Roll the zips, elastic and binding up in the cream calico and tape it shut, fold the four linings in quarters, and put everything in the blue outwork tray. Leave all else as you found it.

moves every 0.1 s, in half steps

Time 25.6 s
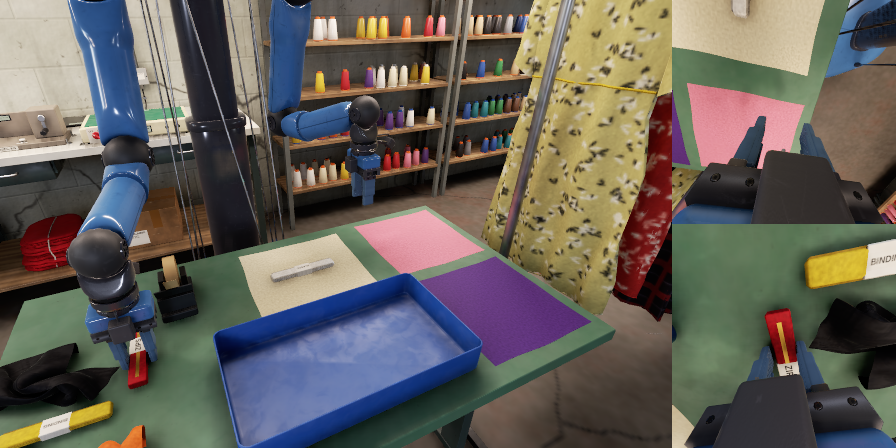C530 R410637366500600501409500460031e387568441 L517611478500600500458500591050e460569531

hold
R500500500500500500496
hold
R500500500500500500496
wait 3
R499462498500496500500
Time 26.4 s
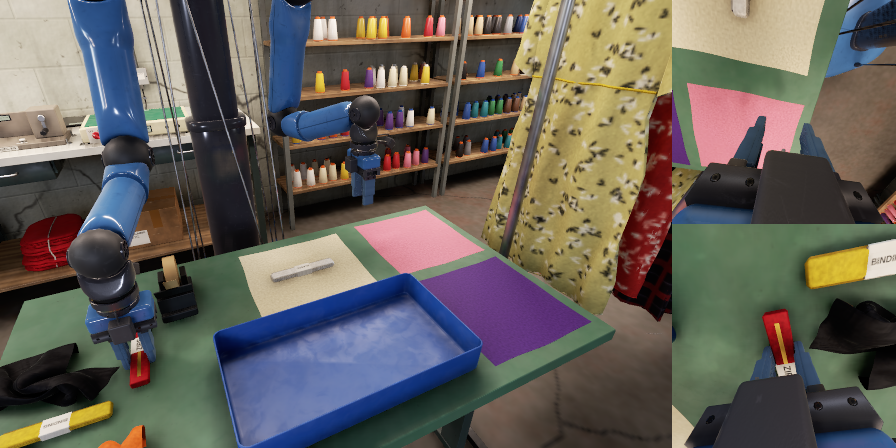C530 R410637366500600501409500459029e388568441 L517611478500600500458500591050e460569531

R500428494500494500500
R500418492500494500500
R500424492500494500500
R503432490500494500500
R505440489500492500500
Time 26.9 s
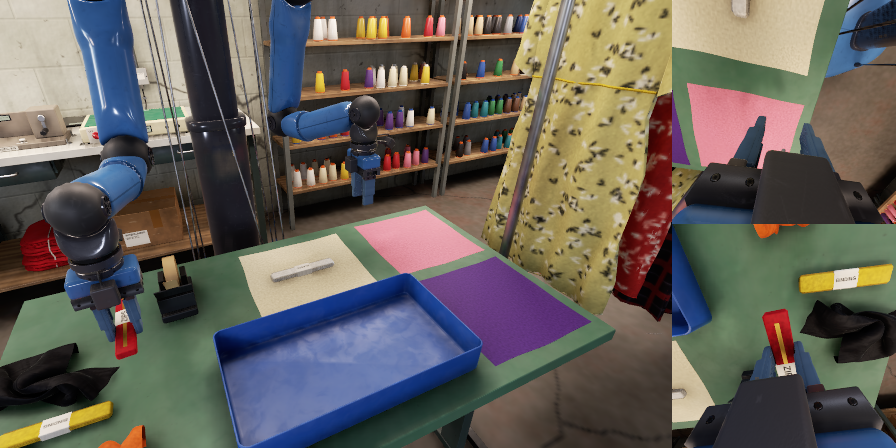C530 R411616363500600500411500454029e388567440 L517611478500600500458500591050e460569531

R512444487500482500500
R521448487502472501500
R530452490502468501500
R538456493500468500500
R542466498500466500500
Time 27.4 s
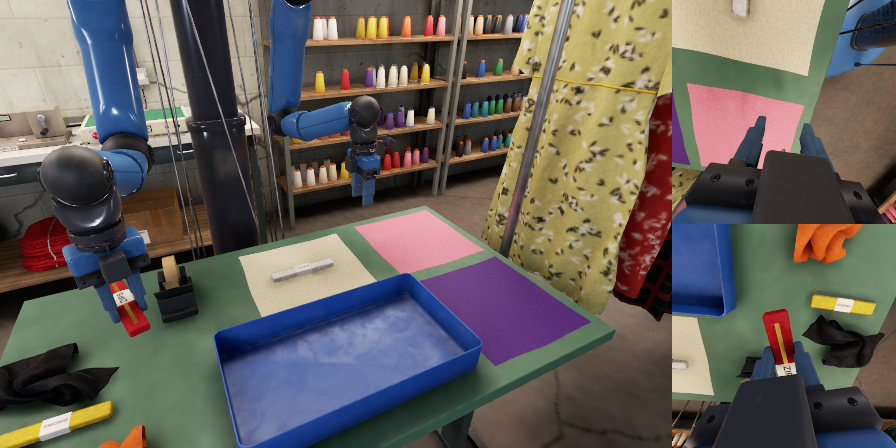C530 R418603361500600500427500432029e391564434 L517611478500600500458500591050e460569531

R542478507500466500500
R542490513501466498500
R542496519501466498500
R544500526500466500500
R549502530500466500500
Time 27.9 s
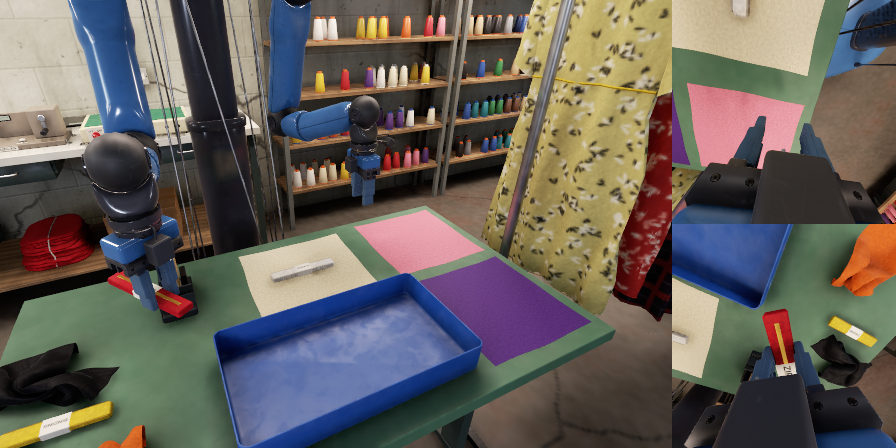C530 R431601366500600500454500411029e396564434 L517611478500600500458500591050e460569531

R555502533500464500500
R558500535500464500500
R558500537501466498500
R560502537501466498500
R559504539500464500500
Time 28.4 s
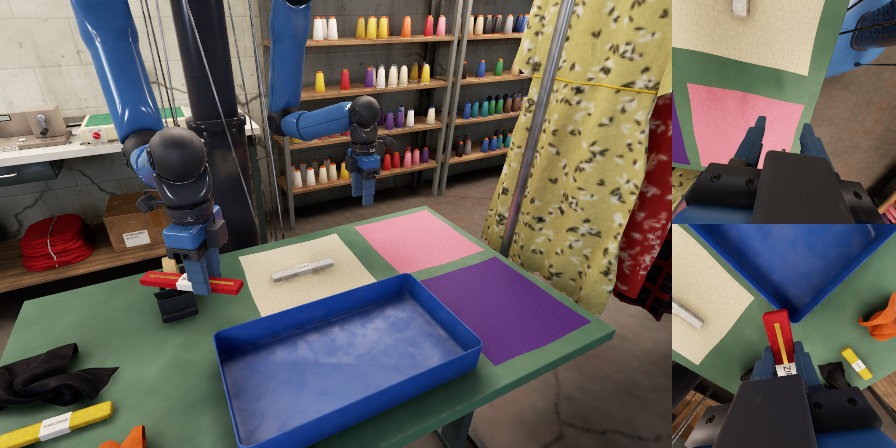C530 R447602376500600500486501401029e401564438 L517611478500600500458500591050e460569531

R559504539500466500500
R562506544501472498500
R564510551501478498500
R565520562500480500500
R567528569500480500500
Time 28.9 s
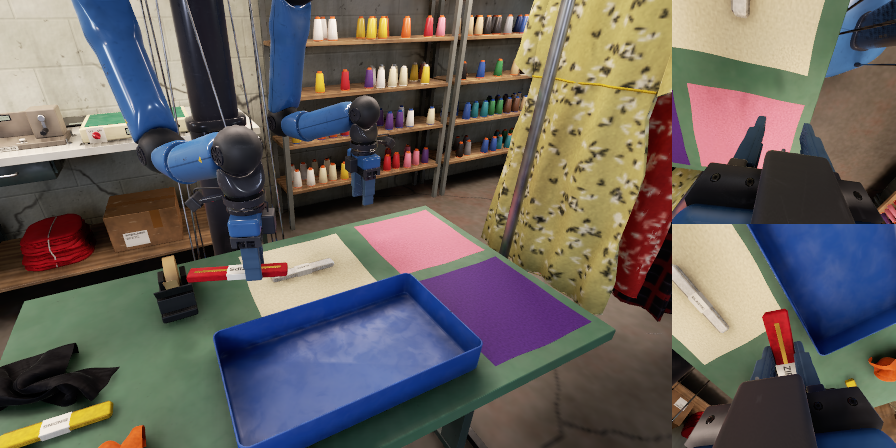C530 R464606390500600500511500401029e407564442 L517611478500600500458500591050e460569531

R569532575500480500500
R568536577501482498500
R565540576501482498500
R561542575500480500500
R554540571500480500500
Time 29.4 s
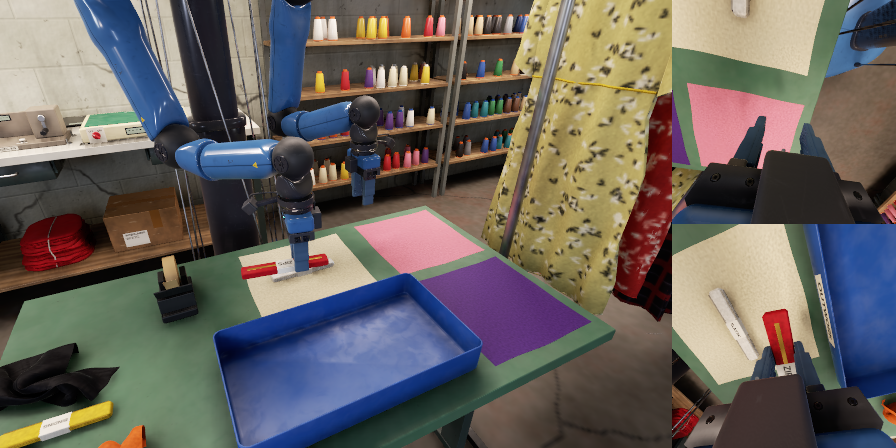C530 R482617411500600500529500404029e412564449 L517611478500600500458500591050e460569531

R547538565501480498500
R536536553501480498500
R527534542501482498500
R517530532500490500500
R511526524
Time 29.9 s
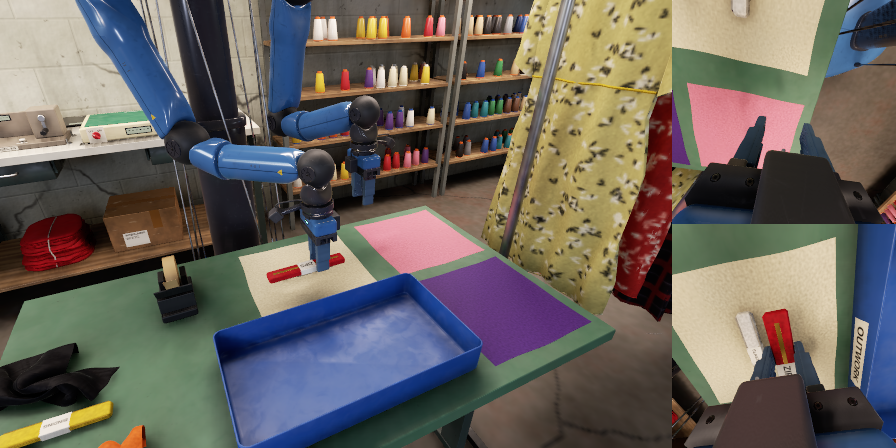C530 R490626423500600500542500409029e416563454 L517611478500600500458500591050e460569531

R509524519
R507522519
R506520514
R503518509
R501518504
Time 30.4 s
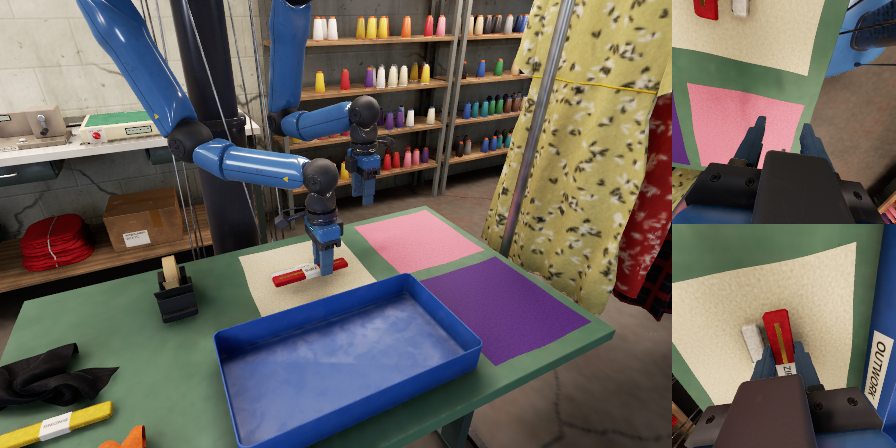C530 R492632427500600500542500409029e417563455 L517611478500600500458500591050e460569531

R499516502
R500514500
R500510500
R500510500
R500508500
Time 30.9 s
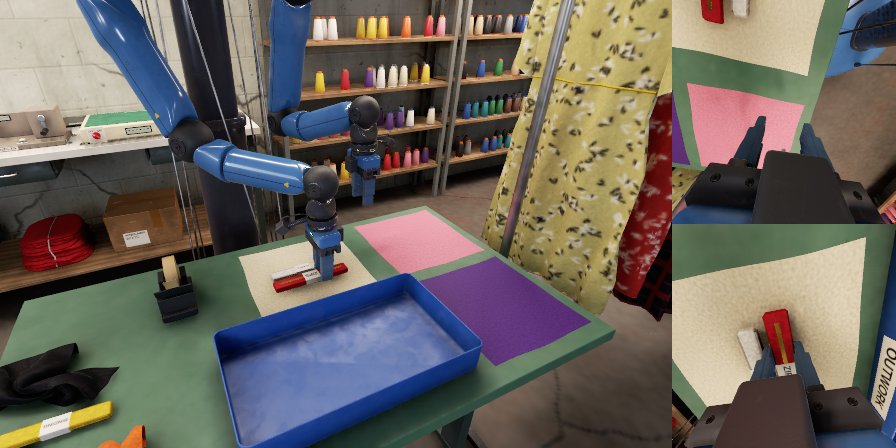C530 R492636427500600500542500409029e418562455 L517611478500600500458500591050e460569531

hold
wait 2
R498500501500500500510
R499500502500500500505
R500500500
hold
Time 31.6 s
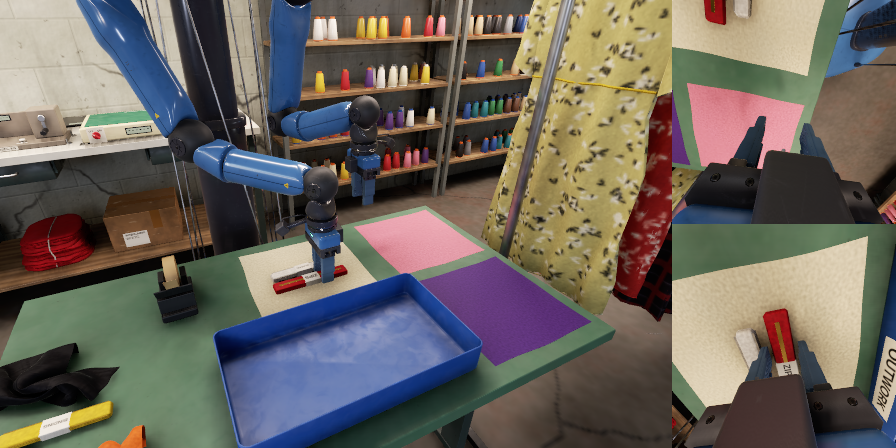C530 R492636427500600500542500409037e418562455 L517611478500600500458500591050e460569531

hold
hold
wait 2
R498480499
R499460498
R497456495
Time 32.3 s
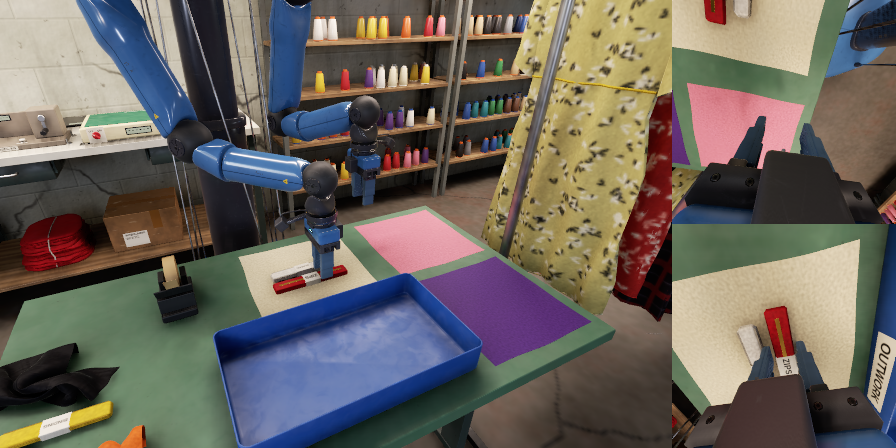C530 R492632427500600500542500409034e417563455 L517611478500600500458500591050e460569531

R496458493500500500503
R491460487
R486460479500500500504
R476460468
R469462457
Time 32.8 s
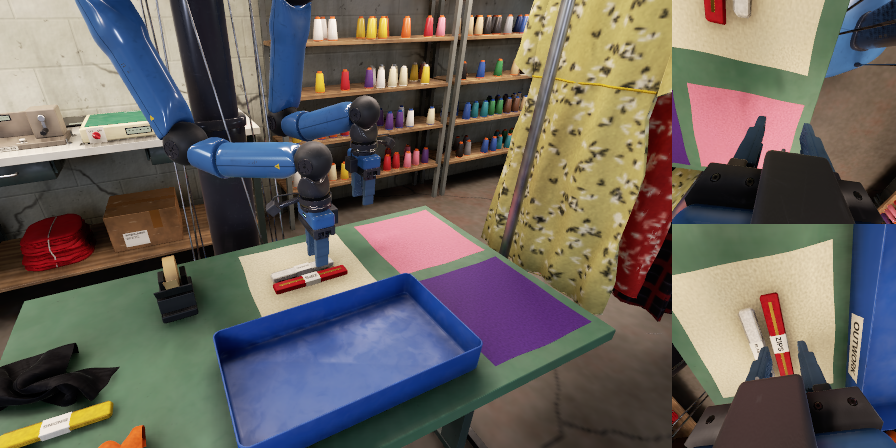C530 R488621422501600500542500409038e414564454 L517611478500600500458500591050e460569531

R460462446
R456462440500500500504
R451464435
R446466431
R444470431
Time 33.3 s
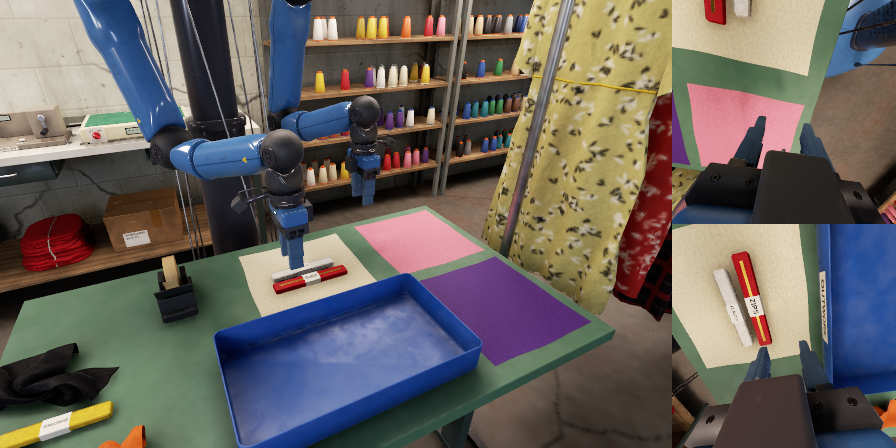C530 R475611405501600500542500409042e409565449 L517611478500600500458500591050e460569531

R441476432499500502504
R443480434
R444484437
R445488441
R442492444
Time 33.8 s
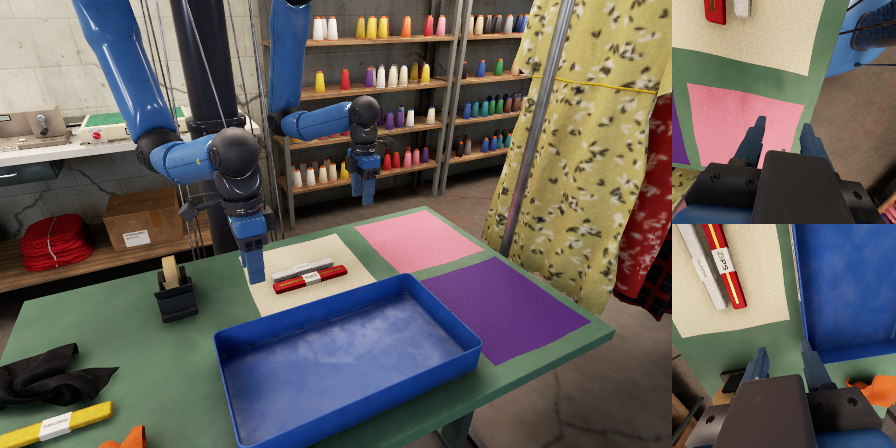C530 R460606387501600500542500409046e405565443 L517611478500600500458500591050e460569531

R439494446
R437494445
R434494442
R432494442
R433496444
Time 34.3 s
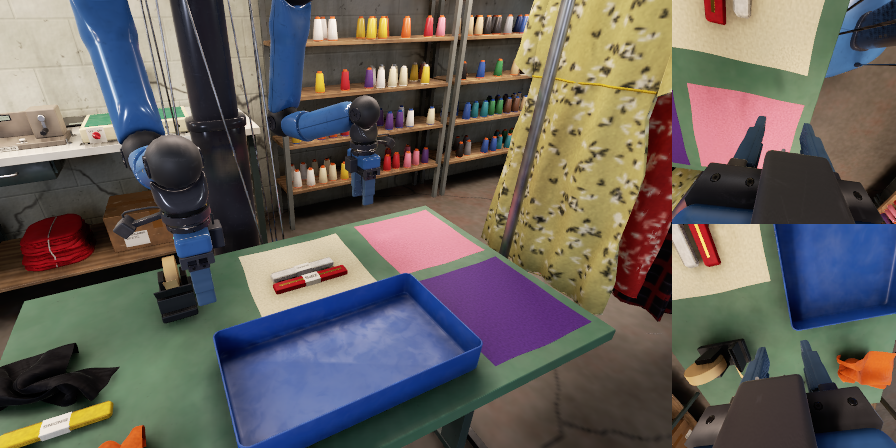C530 R442604372500600500542500409046e400564437 L517611478500600500458500591050e460569531

R435496447
R436498449
R436500451
R436502451
R436506449
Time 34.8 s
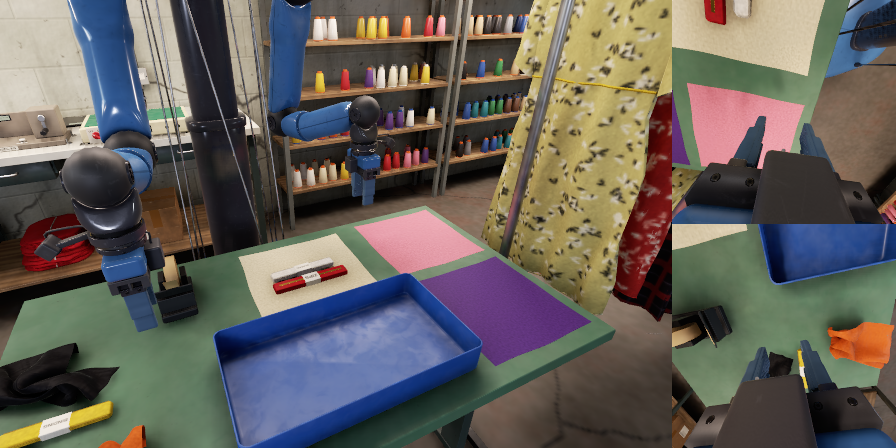C530 R424604357500600500542500409046e395562430 L517611478500600500458500591050e460569531

R434514448500502500500
R430520447
R432526450
R435528453
R442530457499502502500
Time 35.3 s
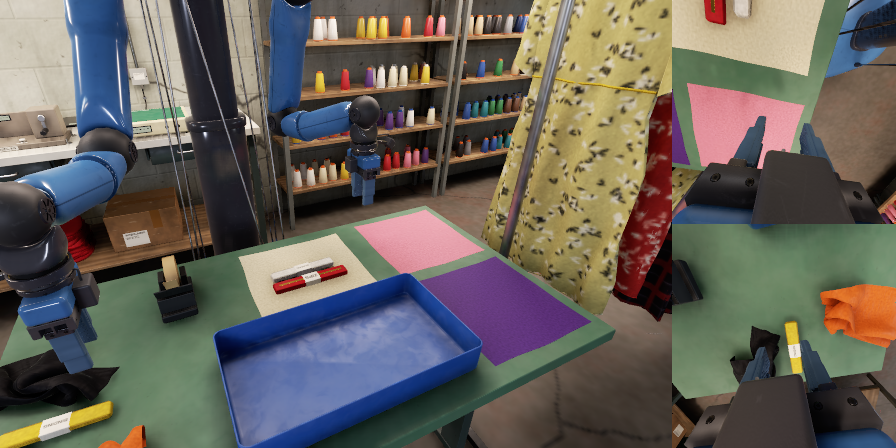C530 R405610343501600501541501409046e389558421 L517611478500600500458500591050e460569531

R450530464
R461530471498502499500
R471530479
R483528486
R492526493
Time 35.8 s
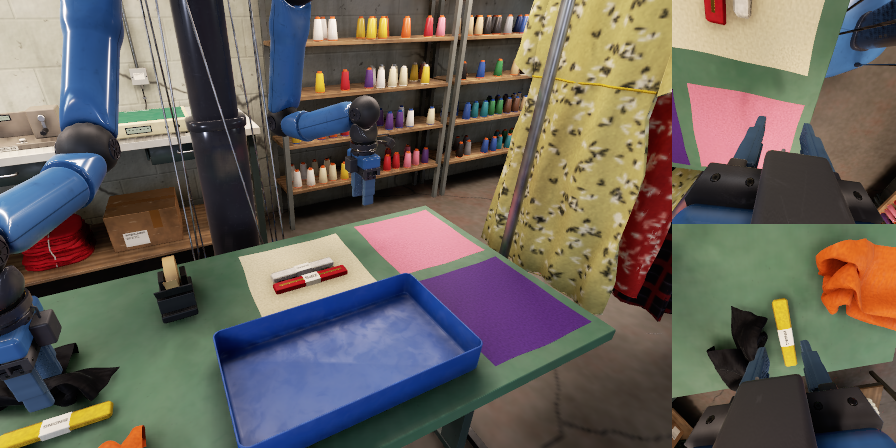C530 R395619336501600501540500408046e386554415 L517611478500600500458500591050e460569531

R495526496
R497524497
R499516498
hold
hold
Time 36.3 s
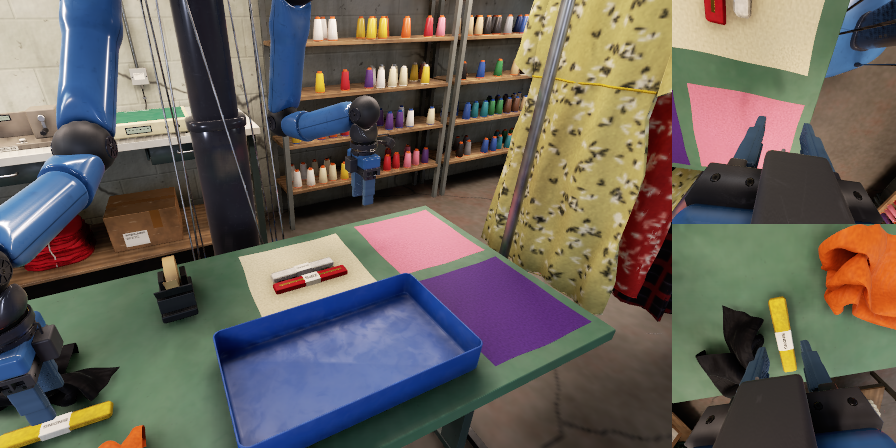C530 R395624335501600500540500408046e385553413 L517611478500600500458500591050e460569531

hold
R501518498
R499536496
R499540496
R499536496
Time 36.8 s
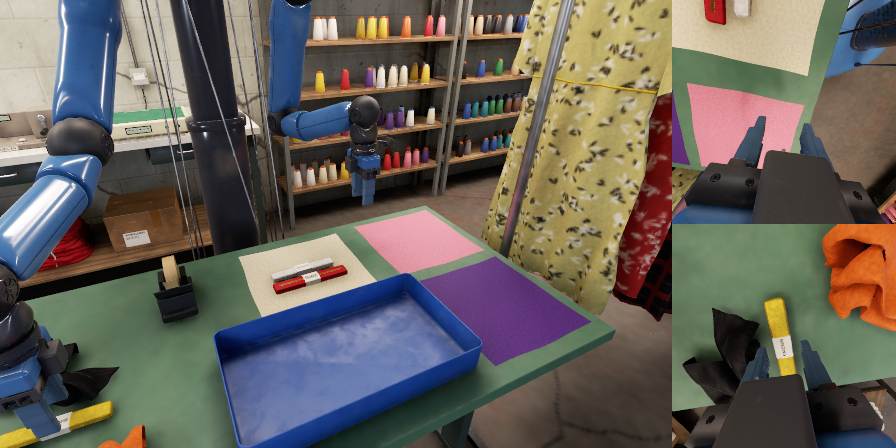C530 R395631334501600500540500408046e386551411 L517611478500600500458500591050e460569531

R501530498
R500526500
R500522500
R499518502
R500508500
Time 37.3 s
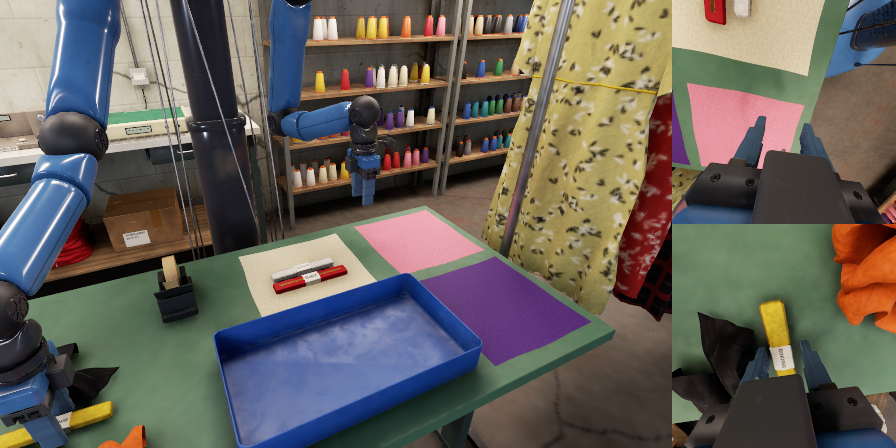C530 R395637334501600500540500408046e386548407 L517611478500600500458500591050e460569531

hold
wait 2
R500500500500500500497
hold
hold
R499500502500500500497
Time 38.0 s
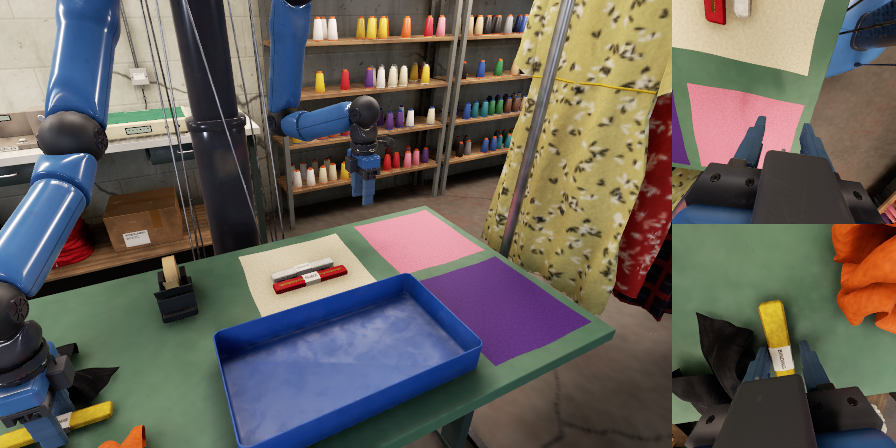C530 R395638334501600500540500408043e386547407 L517611478500600500458500591050e460569531

hold
R500500500500500500497
hold
R502498501500500500497
hold
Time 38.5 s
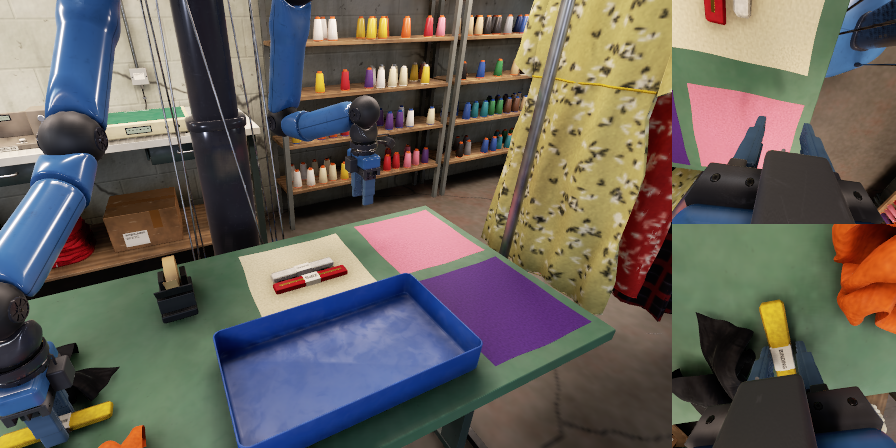C530 R395638334501600500540500408034e386548407 L517611478500600500458500591050e460569531

R500500500500500500497
hold
R500498500500500500497
hold
R499500502500500500497
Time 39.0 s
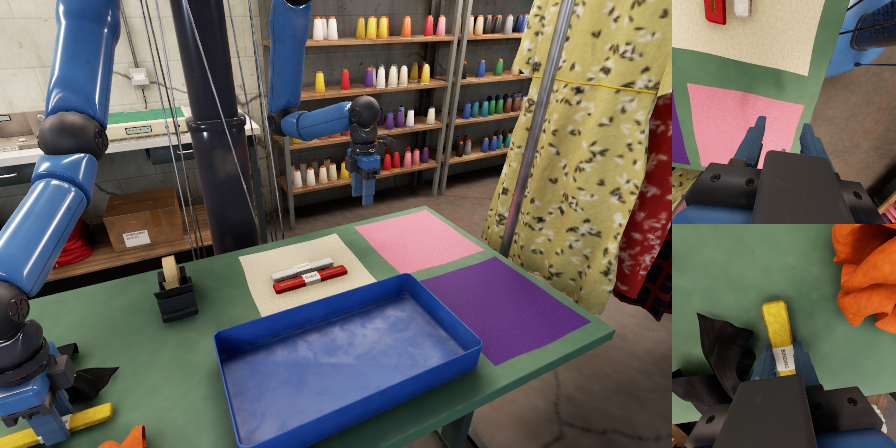C530 R395637334501600500540500408028e386548407 L517611478500600500458500591050e460569531

hold
R500500500500500500497
hold
hold
R500466500
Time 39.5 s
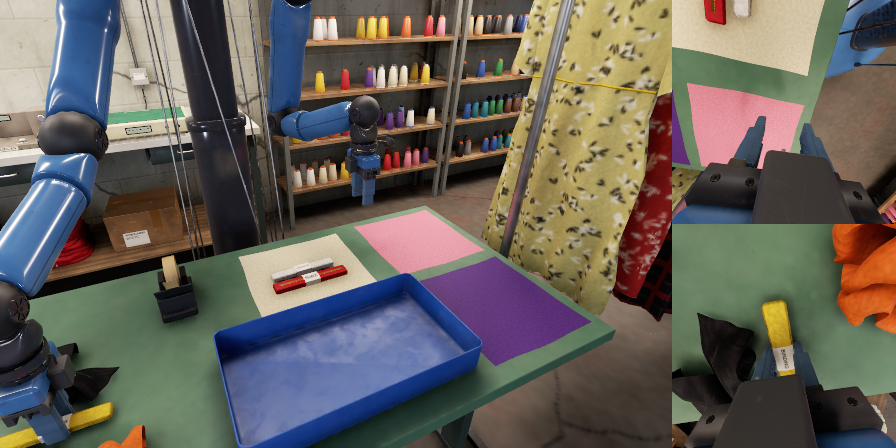C530 R395637334501600500540500408027e386548407 L517611478500600500458500591050e460569531

R502432501
R503422505
R506428508
R512438514
R521444521
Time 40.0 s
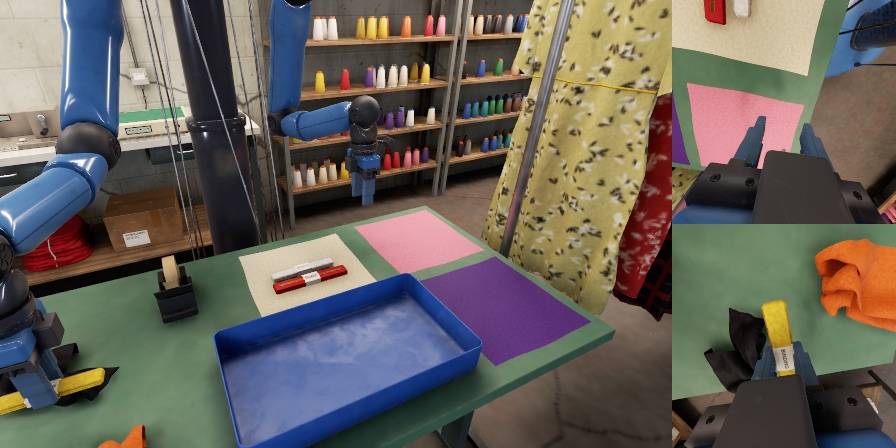C530 R397618336501600500540500408027e386554415 L517611478500600500458500591050e460569531

R532446531
R542450542
R548454548
R553460552
R556472555502498501500
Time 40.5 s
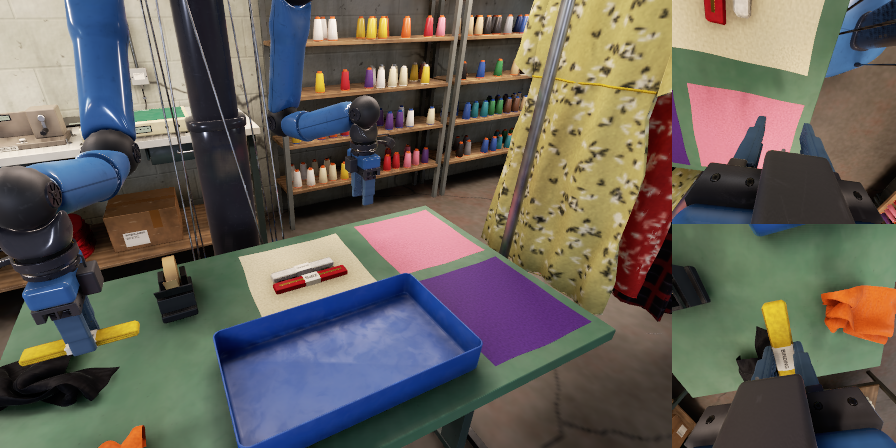C530 R409605349500600500540500408027e390560424 L517611478500600500458500591050e460569531

R555484552
R556492549
R561498548
R563500548
R566500550500498500500
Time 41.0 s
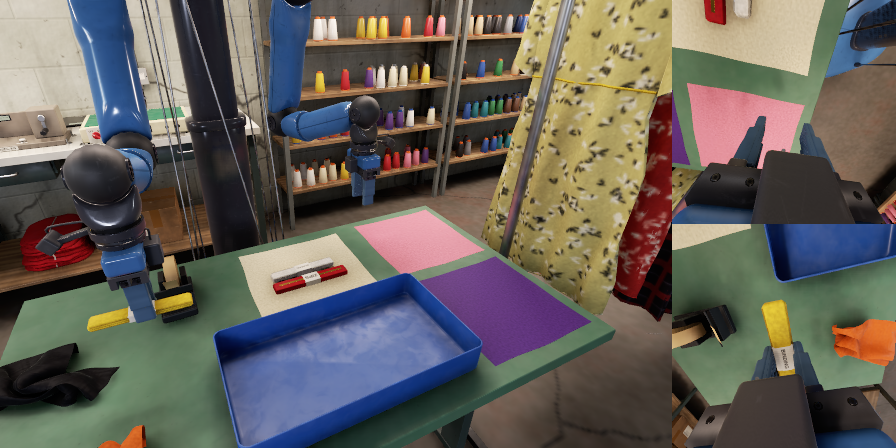C530 R426604362500600500541500409027e394563433 L517611478500600500458500591050e460569531

R570502551
R570502551
R570502551
R570502553
R565502553501498498500
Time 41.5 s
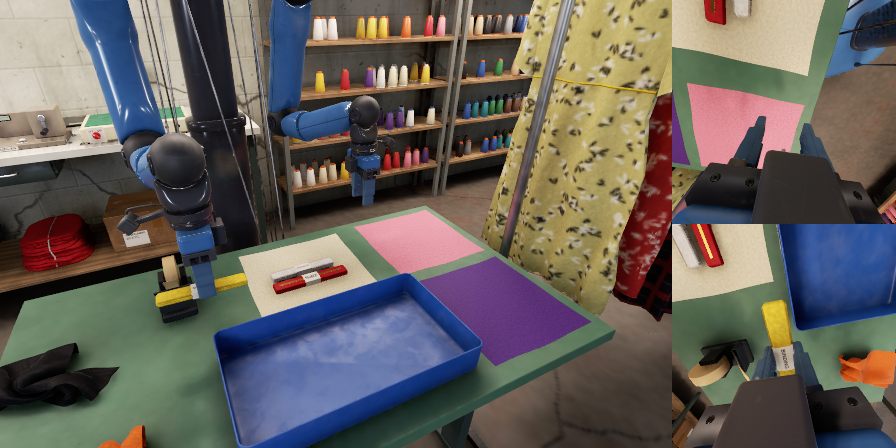C530 R445604377500600500542500409027e400565439 L517611478500600500458500591050e460569531

R561504552
R561506554
R560508558
R560514564
R559520568
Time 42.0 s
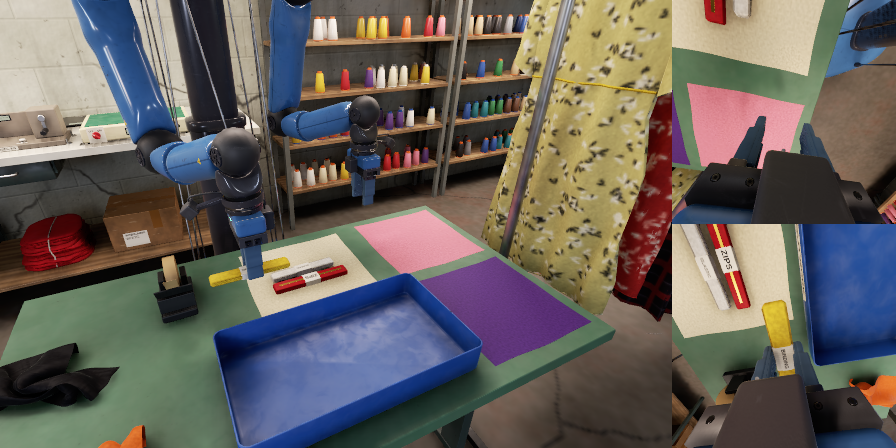C530 R462607393500600500542500409027e404566445 L517611478500600500458500591050e460569531

R558526570
R556528571
R552530570
R549532565
R544532560
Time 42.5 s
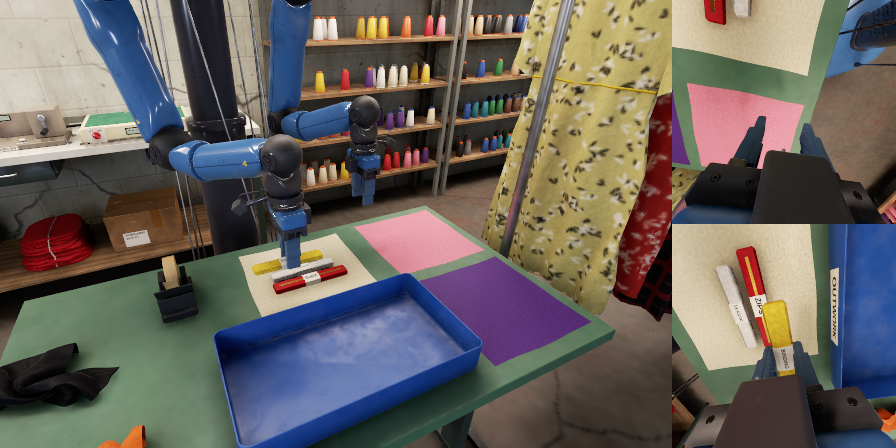C530 R477616412500600500542500409027e408566452 L517611478500600500458500591050e460569531

R538530553
R529528542
R520526531
R513526525
R511524518
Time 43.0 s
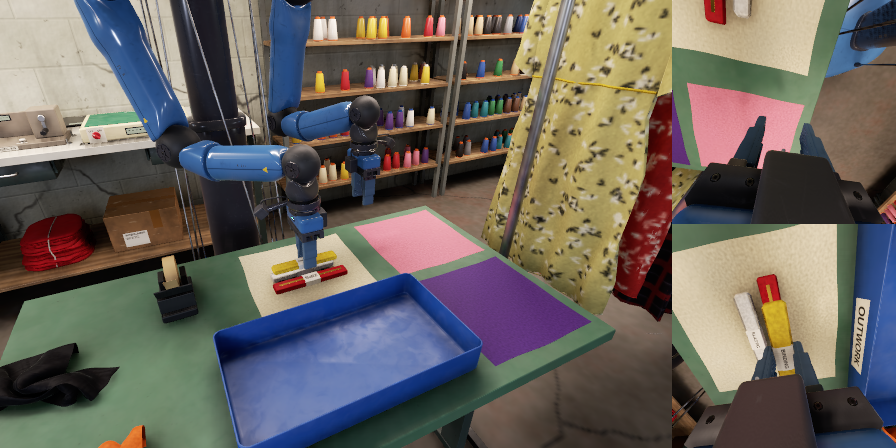C530 R483624422500600500542500409027e410566455 L517611478500600500458500591050e460569531

R508524515
R505522512
R503520509
R502518507
R501516502
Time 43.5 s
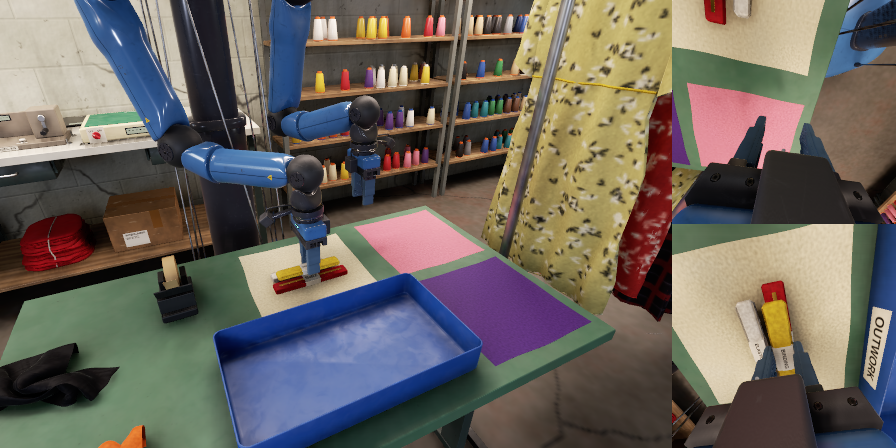C530 R485629424500600500542500409027e411566456 L517611478500600500458500591050e460569531

R500516500
R500514500
R500510500
hold
hold
hold
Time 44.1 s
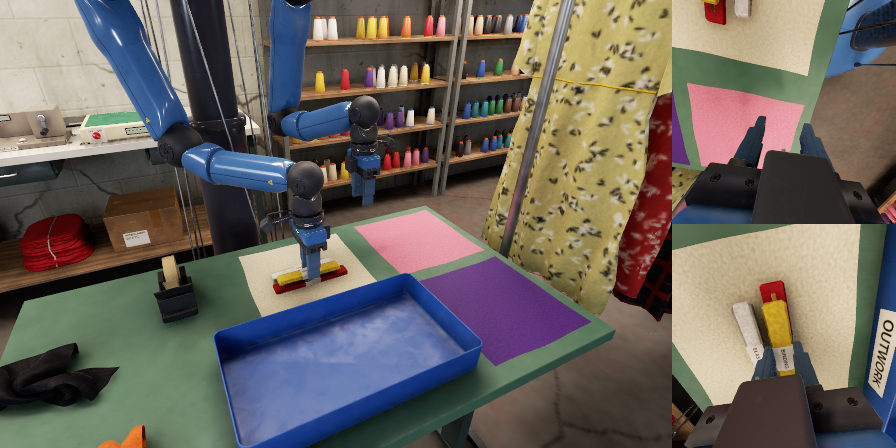C530 R485632424501600500542500409027e411565455 L517611478500600500458500591050e460569531

R500500500500500500515
hold
hold
hold
hold
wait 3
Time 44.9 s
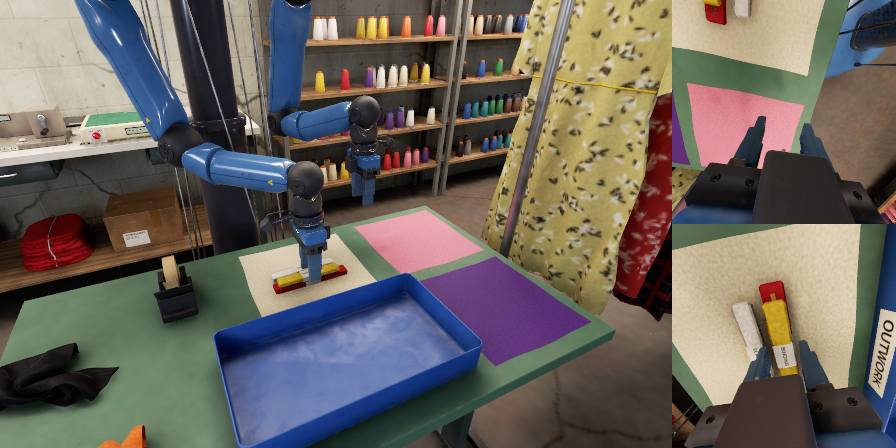C530 R485632424501600500542500409042e411565455 L517611478500600500458500591050e460569531

R498478501 L492502498
R498460501 L483504493
R494462505 L478506489
R489474507 L476508489500500500497
R481486515 L472512487
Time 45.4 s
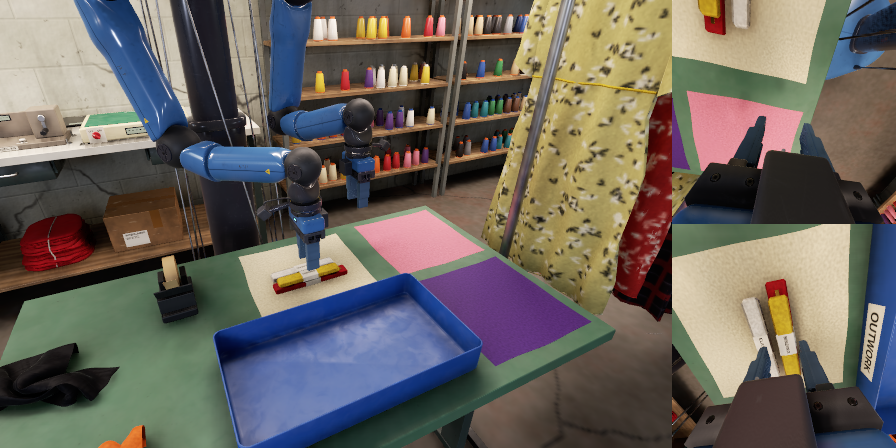C530 R483625425501600500542500409042e409566456 L513612476500600500458500591050e460569534

R473496521 L467516486
R457502531 L461520484
R445504542 L455524482500500500495
R437504550 L451528481
R434504553500500500497 L451530481
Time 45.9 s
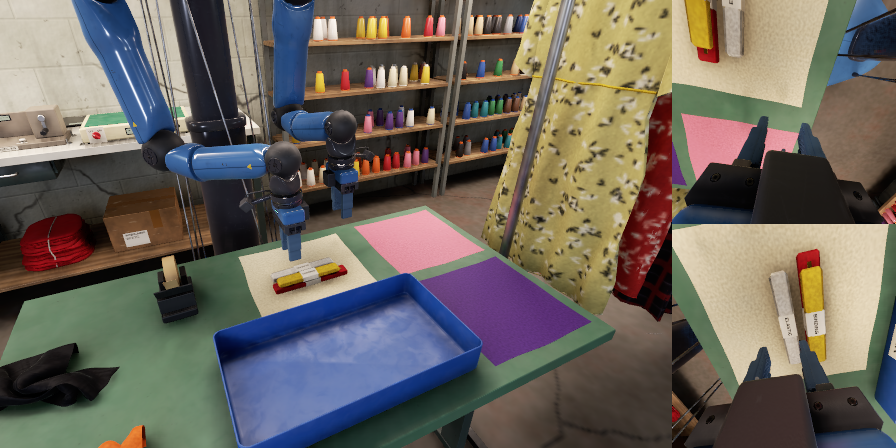C530 R471625435501600500542500409042e396571463 L502619471501600501458499591044e463568540

R434506551 L455532482
R440508546 L459532483498500501496
R453508538 L465528485
R463508531 L470526489
R477510522 L477524493
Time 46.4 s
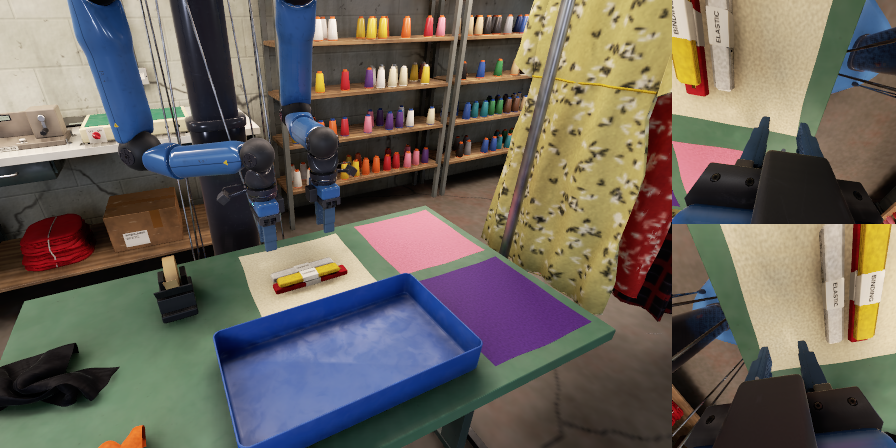C530 R456627447501600500542500409039e379572469 L491627467501600500458500591040e468567544

R486512517 L483520495
R490514514 L487518496
R490518512 L488518498
R493522508 L490518499
R496522505 L494516500
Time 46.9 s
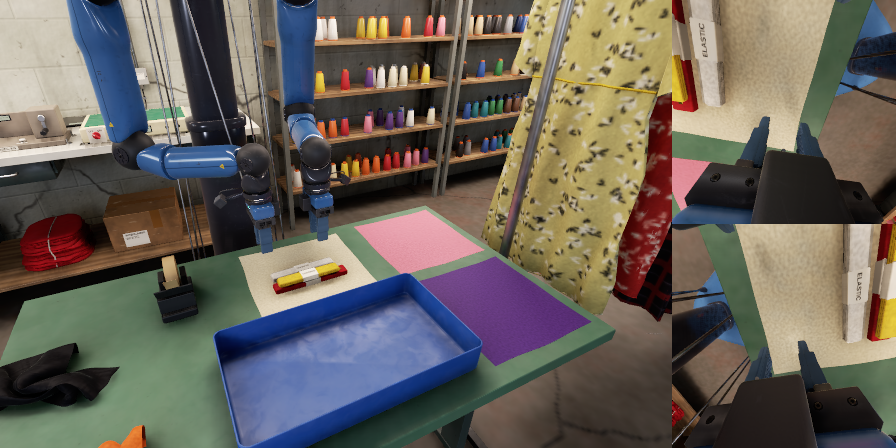C530 R453631450501600500542500409039e375572470 L487633466500600500458500591040e471567544

R499512502 L496508499
R500504500
R500500500
hold
R500500500 L500500500
R501506498 L502506499
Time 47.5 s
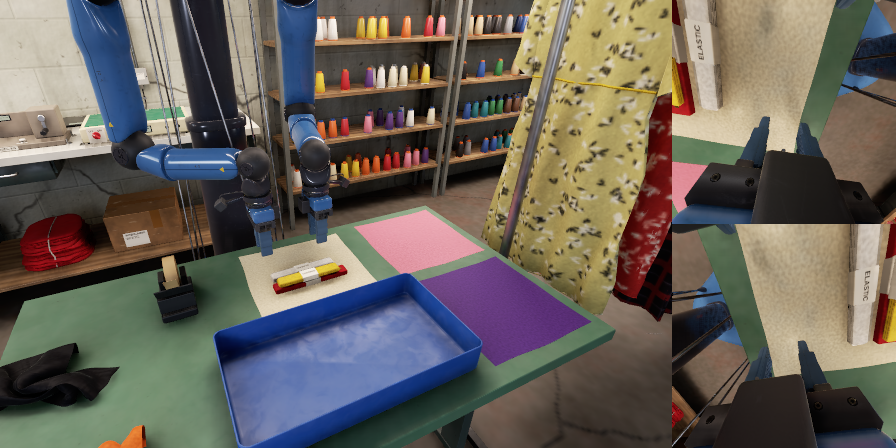C530 R453633450501600500542500409039e375572470 L487634466500600500458500591040e471567544

R501512496 L503514497
R503514497 L502514494
R503512497 L501512496
R501510498 L501510498
R500510500 L500510500
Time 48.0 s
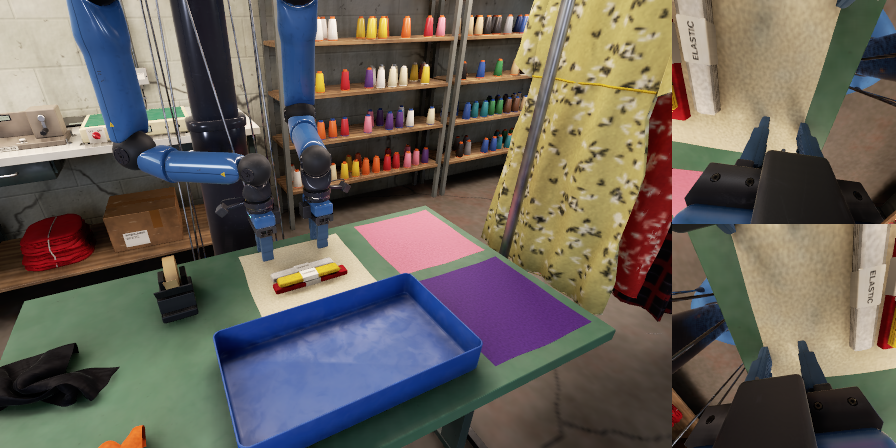C530 R453637450500600500542500409039e376572470 L487637465500600500458500591040e471568543

R500508500 L500508500
R500506500 L500506500
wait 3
R500502500
hold
R500502500
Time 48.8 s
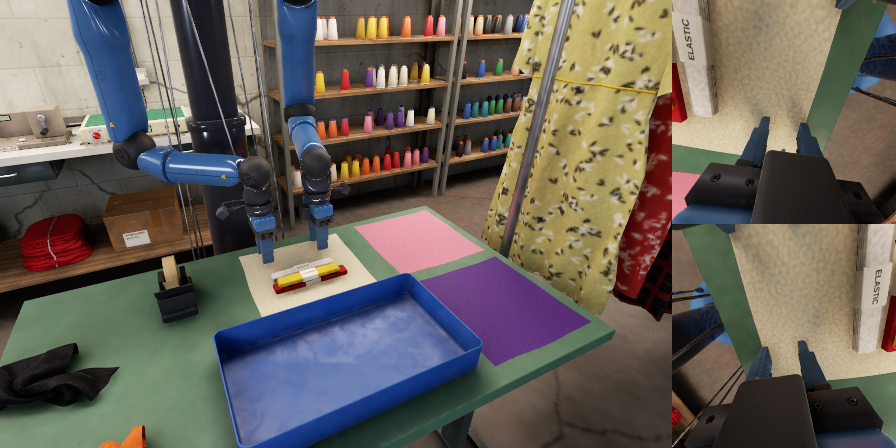C530 R453638450501600500542500409039e376572470 L487638465500600500458500591040e471568543

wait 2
R501502498500500500497 L501502498500500500496
R501502496500500500495 L501502496
L504502495500500500495
R501502496 L503502497500500500495
R502502494 L501502496
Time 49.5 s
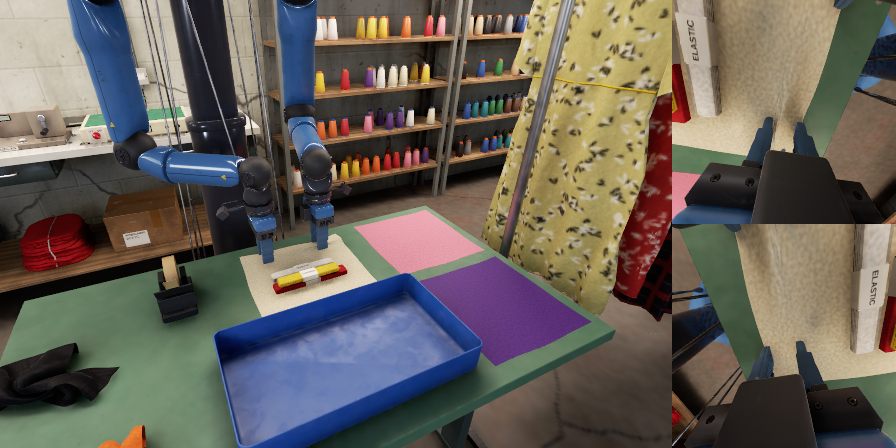C530 R454638449501600500542500409034e377572470 L488638464500600500458500591032e471568542

R502502494500500500495 L501502496500500500495
R501502496 L503502497
R501502496500500500495 L503502497500500500495
R502502494 L501502496
R502502494500500500495 L501502496500500500495
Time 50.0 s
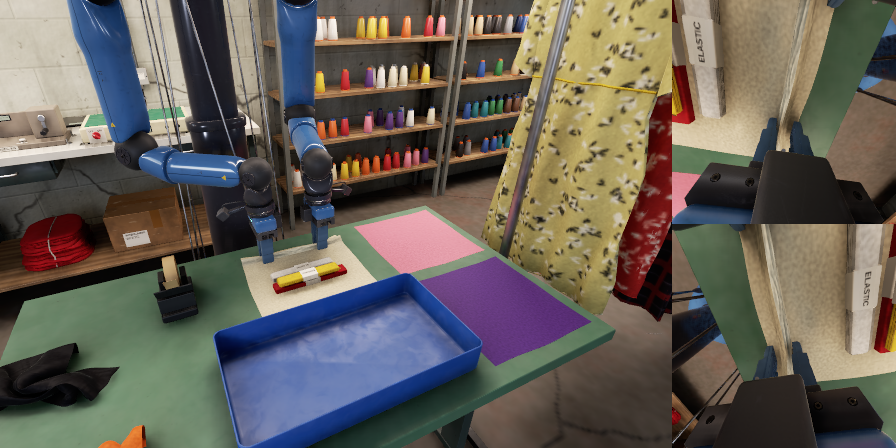C530 R454638448501600500542500409019e377572470 L488638463500600500458500591017e471568541

L503502497
R501502496500500500495 L503502497500500500495
R501502496 L501502496
R501504496500500500495 L501502496500500500497
R501504496 L502502494
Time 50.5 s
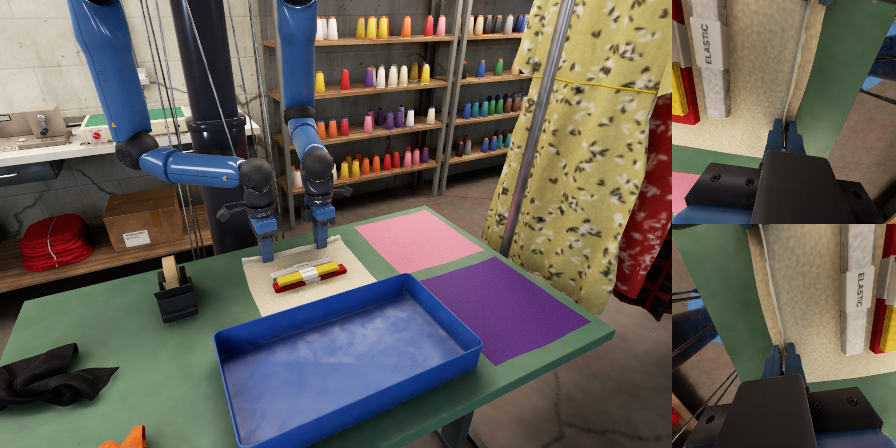C530 R455638447501600500542500409009e378572470 L489638462500600500458500591007e471569540

R501502496500500500497 L504502495500500500497
R502502494
R502504494500500500497 L501502496
R502504494 L501502496
L503502497500500500497
